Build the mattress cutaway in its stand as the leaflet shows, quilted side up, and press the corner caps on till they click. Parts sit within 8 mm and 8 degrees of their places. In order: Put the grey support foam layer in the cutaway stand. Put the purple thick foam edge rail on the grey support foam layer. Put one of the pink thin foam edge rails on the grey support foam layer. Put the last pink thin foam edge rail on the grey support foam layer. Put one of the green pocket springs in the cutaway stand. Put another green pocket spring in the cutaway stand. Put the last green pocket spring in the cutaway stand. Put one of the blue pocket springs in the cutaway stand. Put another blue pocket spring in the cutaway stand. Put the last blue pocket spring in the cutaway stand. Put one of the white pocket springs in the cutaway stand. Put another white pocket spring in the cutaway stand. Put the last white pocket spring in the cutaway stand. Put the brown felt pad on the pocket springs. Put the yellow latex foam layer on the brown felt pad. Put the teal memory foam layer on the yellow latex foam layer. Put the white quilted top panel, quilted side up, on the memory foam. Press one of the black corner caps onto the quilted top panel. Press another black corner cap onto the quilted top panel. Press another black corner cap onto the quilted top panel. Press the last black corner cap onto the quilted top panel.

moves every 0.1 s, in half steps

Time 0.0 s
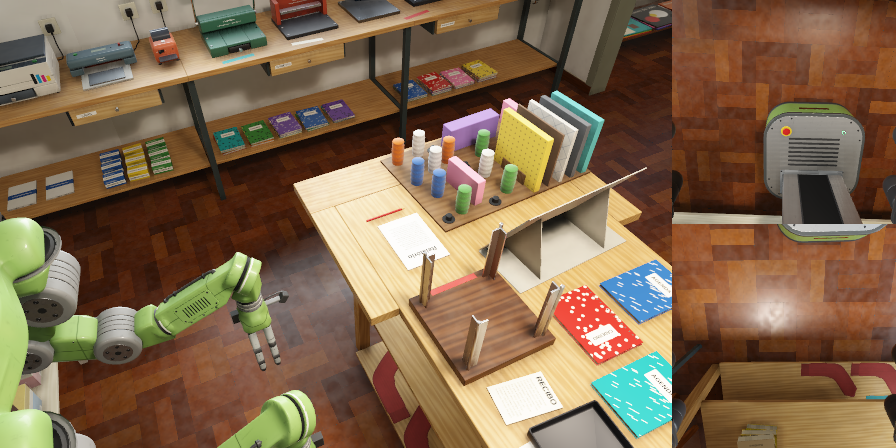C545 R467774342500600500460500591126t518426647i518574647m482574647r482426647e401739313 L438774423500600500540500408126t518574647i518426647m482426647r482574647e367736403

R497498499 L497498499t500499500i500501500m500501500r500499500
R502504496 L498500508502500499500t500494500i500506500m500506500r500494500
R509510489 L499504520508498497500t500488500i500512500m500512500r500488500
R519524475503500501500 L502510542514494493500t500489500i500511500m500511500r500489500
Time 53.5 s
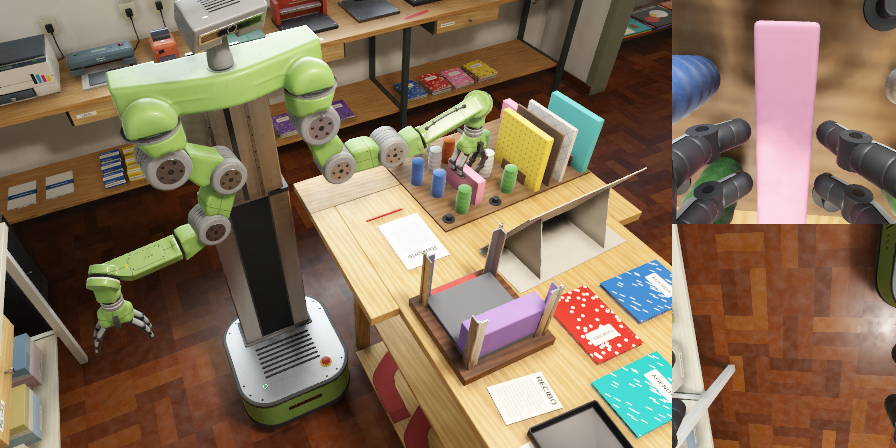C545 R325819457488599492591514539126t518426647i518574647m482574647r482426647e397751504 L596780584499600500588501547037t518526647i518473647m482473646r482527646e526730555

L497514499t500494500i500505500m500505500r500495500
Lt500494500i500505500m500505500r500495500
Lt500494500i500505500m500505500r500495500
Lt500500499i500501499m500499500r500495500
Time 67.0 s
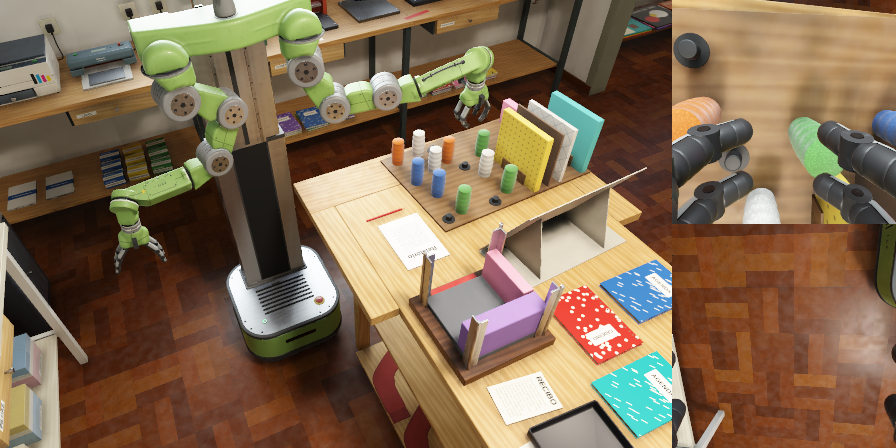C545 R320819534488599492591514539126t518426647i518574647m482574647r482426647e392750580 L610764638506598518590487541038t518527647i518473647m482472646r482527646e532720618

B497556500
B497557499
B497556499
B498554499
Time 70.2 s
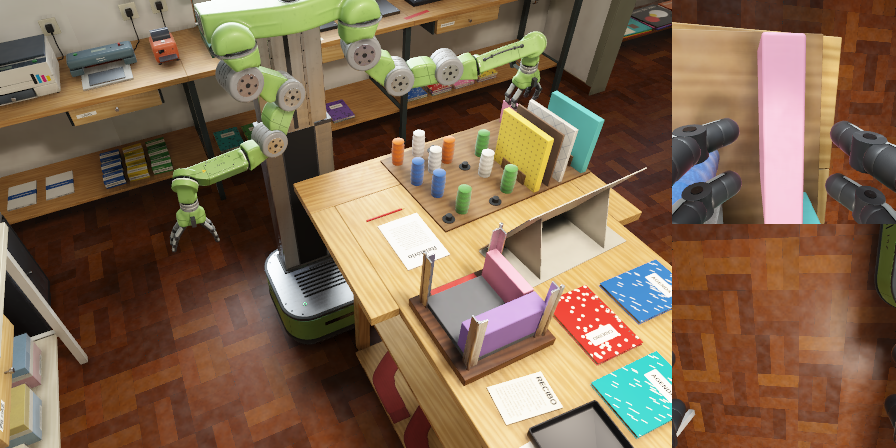C545 R360819554488599492591514539126t518426647i518574647m482574647r482426647e431750600 L662769670508598519590485541055t518535647i518465647m482465646r482536646e581716644

L501528504t500495500i500505500m500505500r500495500
L502544506t500495500i500505500
L502550506t500495500i500505500m500505500r500495500
L501542504t500495500i500505500m500505500r500495500
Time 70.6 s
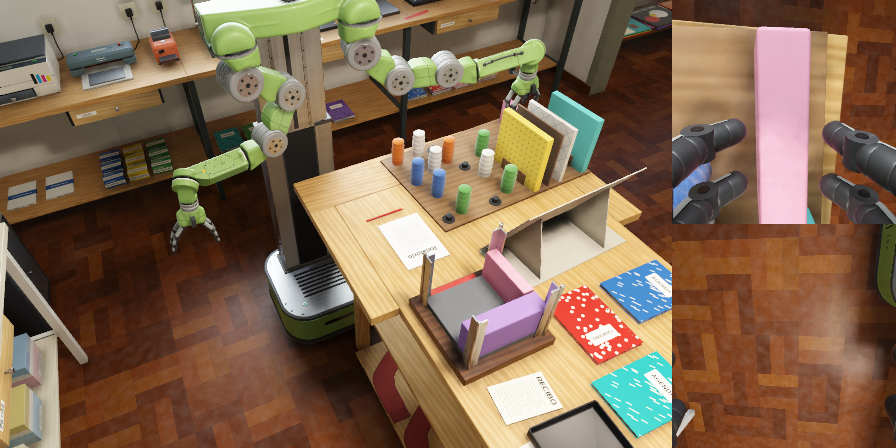C545 R360819554488599492591514539126t518426647i518574647m482574647r482426647e431750600 L662778671508598519590485540044t518530647i518470647m482470647r482531646e581719644

L498528501t500495500i500505500m500505500
L497512499t500495500i500505500m500505500r500496500
Lt500495500i500505500m500505500r500496500
Lt500495500i500505500m500505500r500496500
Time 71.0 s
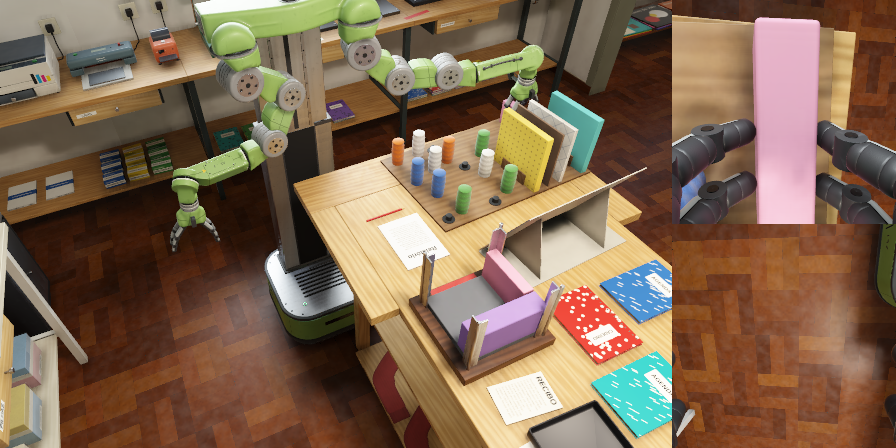C545 R360819554488599492591514539126t518426647i518574647m482574647r482426647e431750600 L662782671508598519590484540032t518524647i518475647m482476647r482526646e581721644

Lt500499500i500501500m500505500r500496500
Lm500499500r500496501
Lt500497499i500503499m500502499r500499500
Lt500493498i500509498m500507498r500495498
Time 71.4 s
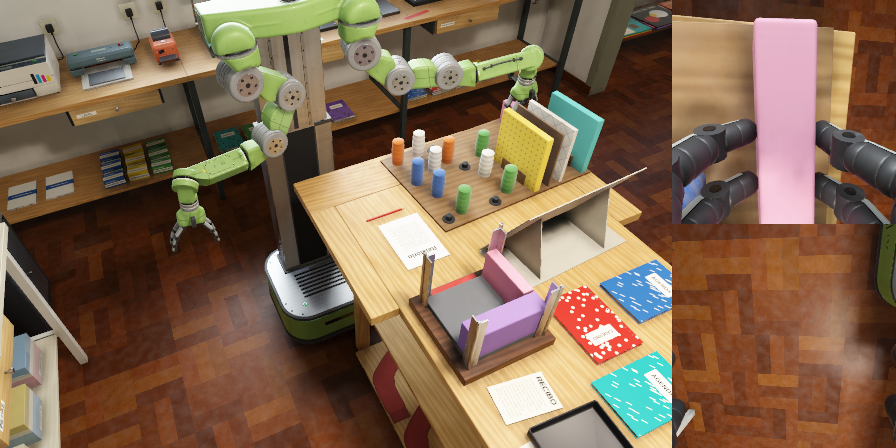C545 R360819554488599492591514539126t518426647i518574647m482574647r482426647e431750600 L663782671508598519590484540031t518523647i518476647m482476647r482523647e581721644

Lt500490497i500514496m500513496r500490496
L497496499t500490497i500515495m500515496r500487496
L497486499500498500500m500513496
L496470501r500489497
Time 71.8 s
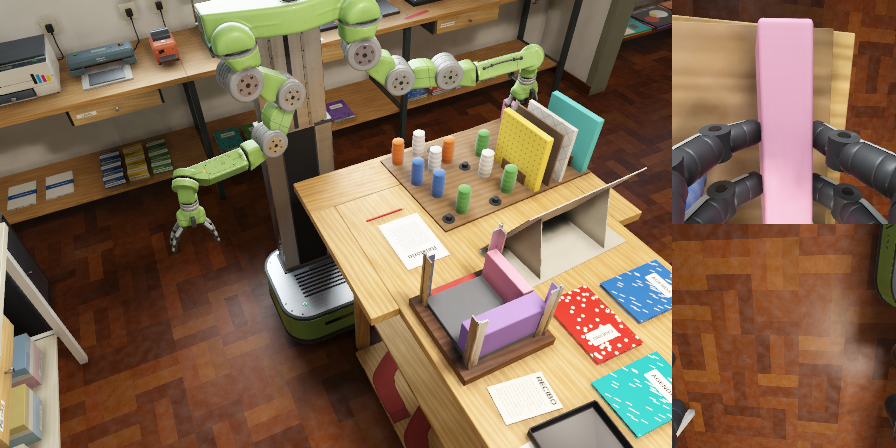C545 R360819554488599492591514539126t518426647i518574647m482574647r482426647e431750600 L663780671508598520590484541023t518519646i518480646m482481646r482520646e581720644

L494442499501498497500
L492420496
L490400490502500496500
L488392482502500496500
